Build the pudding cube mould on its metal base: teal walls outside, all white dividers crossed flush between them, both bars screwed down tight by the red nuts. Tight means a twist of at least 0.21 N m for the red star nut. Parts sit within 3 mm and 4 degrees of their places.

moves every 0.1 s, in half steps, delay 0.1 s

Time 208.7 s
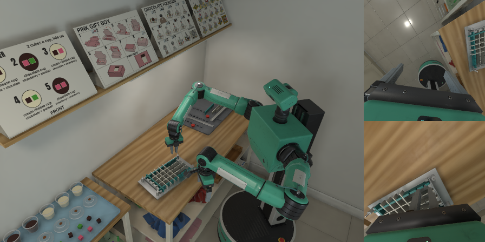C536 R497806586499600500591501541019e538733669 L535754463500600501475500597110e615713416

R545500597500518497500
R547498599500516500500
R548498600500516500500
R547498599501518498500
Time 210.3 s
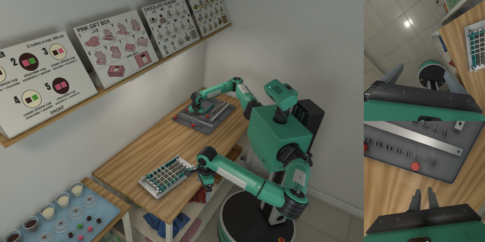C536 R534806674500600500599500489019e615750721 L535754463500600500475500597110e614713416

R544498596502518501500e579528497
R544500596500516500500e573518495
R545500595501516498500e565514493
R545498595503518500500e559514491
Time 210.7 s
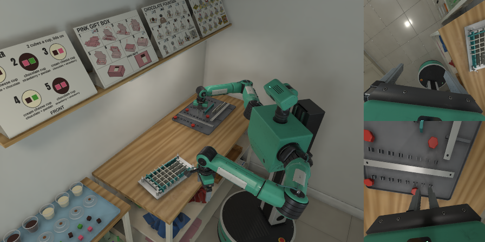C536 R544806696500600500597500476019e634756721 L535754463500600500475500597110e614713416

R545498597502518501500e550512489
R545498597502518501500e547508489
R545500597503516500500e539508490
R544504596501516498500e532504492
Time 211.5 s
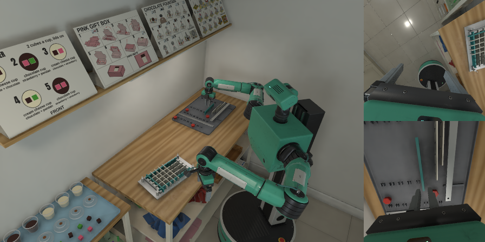C536 R562810737500600500588500452019e653760717 L535754463500600500475500597110e614713416

R514522527502504501500e504504498
R507514513500504500500e501506498
R503508505e497502500
hold
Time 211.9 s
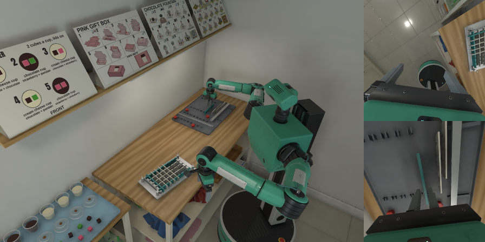C536 R565815744500600501585500448019e654761716 L535754463500600500475500597110e614713416

hold
hold
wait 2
R502496494
hold
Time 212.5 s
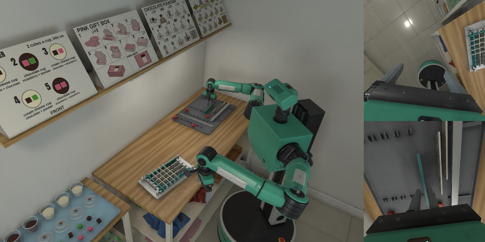C536 R565816745501600501585500448019e654761716 L535754463500600500475500597110e614713416

hold
hold
R501498498
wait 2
R501516498502500501500
R501536498
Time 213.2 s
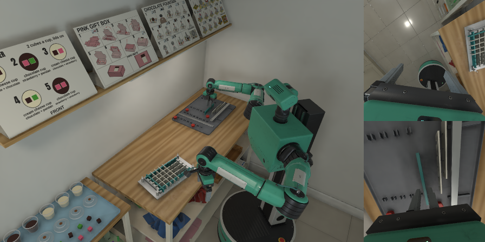C536 R565816744500600501585500448019e654761716 L535754463500600500475500597110e614713416

R502536497
R501526498e498510499
R503514500
hold
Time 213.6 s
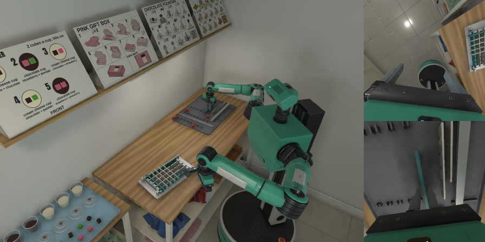C536 R565823744500600501585501448019e654762716 L535754463500600500475500597110e614713416

hold
R501496498500500500481
hold
hold
hold
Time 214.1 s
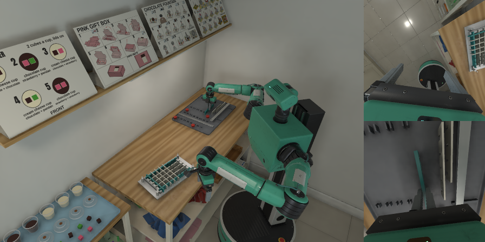C536 R565824744500600501585500448008e654762716 L535754463500600500475500597110e614713416

R503494500
R503470500
R501444496e502492501
R495424478502494501500e502490501
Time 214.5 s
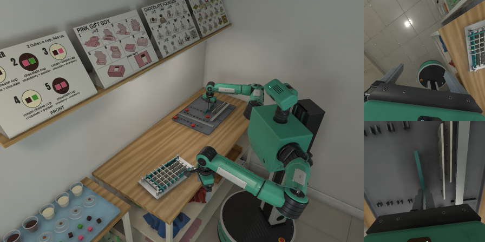C536 R565821744500600501585500448007e654761716 L535754463501600500475500597110e614713416

R486420456500488500500e495488503
R479436430500484500500e488488506
R473460409498480499500e482494506
R470478399498478499500e477500507
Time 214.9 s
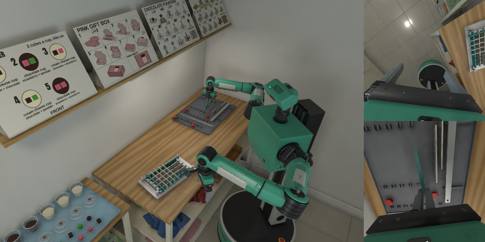C536 R562806735500600502589501454007e654759716 L535754463500600500475500597110e614713416

R470488397497478500500e473494509
R470496397499478502500e467494509
R470498397499478502500e461494510
R469498398498478499500e452492513
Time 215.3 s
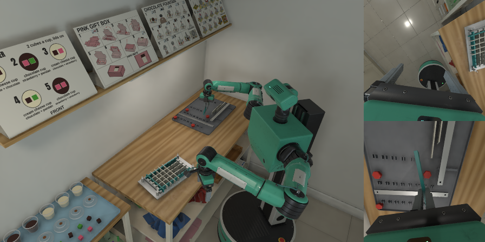C536 R555803713500600502595501470007e648758718 L535754463501600500475500597110e614713416

R470498397498478499500e442490512
R470498397500478500500e434484512
R470496397499478502500e428482510
R471496398497478500500e423482507
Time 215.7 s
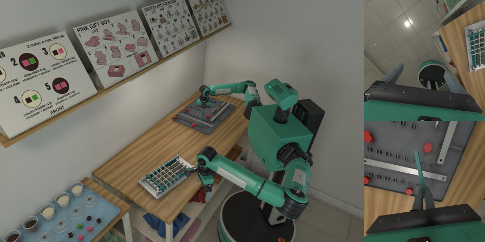C536 R548803690500600502599501487007e636756720 L535754463501600500475500597110e614713416

R470498399497478500500e415480504
R470498399500478500500e402474498
R469496398500478500500e394470492
R470498397498478499500
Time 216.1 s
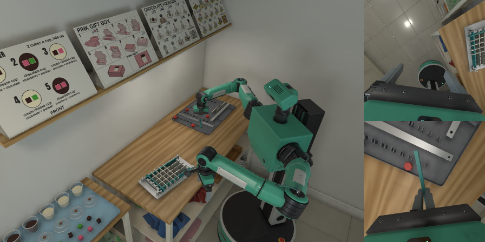C536 R541803668499600501600501504007e617751721 L535754463500600500475500597110e614713416

R470498399499478502500
R472498401499478502500
R470496399499478502500
R469496401500478500500
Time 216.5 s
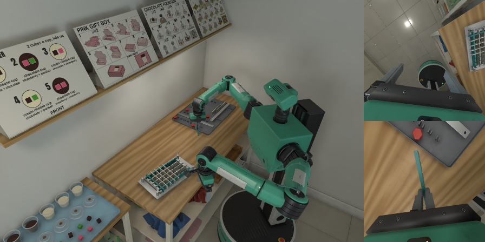C536 R534803645499600501598500521007e593744716 L535754463500600500475500597110e614713416

R470498399500478500500e390470446
R469498398500478500500e393466438
R467496397499478502500
R469498401497480500500
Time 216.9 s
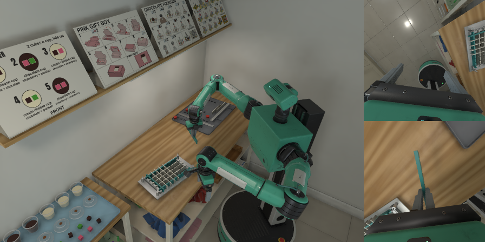C536 R527803622500600501593500537007e569738704 L535754463500600500475500597110e614713416

R469498401497478500500
R470498399500478500500
R469498398500478500500e423486411
R469500398499478502500e431486407
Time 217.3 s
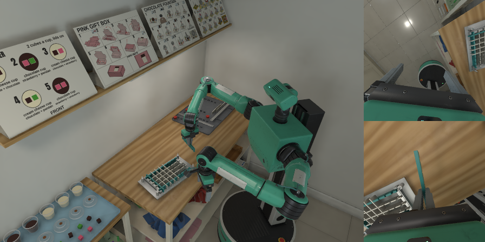C536 R520803600500600501585500552007e550735687 L535754463500600500475500597110e614713416

R469504404499478502500
R473512412499480502500
R477518423499482502500
R482522442499486502500
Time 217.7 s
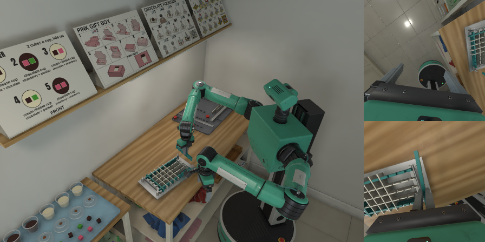C536 R513805578500600501576499565007e537733667 L535754463500600500475500597110e614713416

R487524462499492502500
R495518481499496502500
R499510492
hold
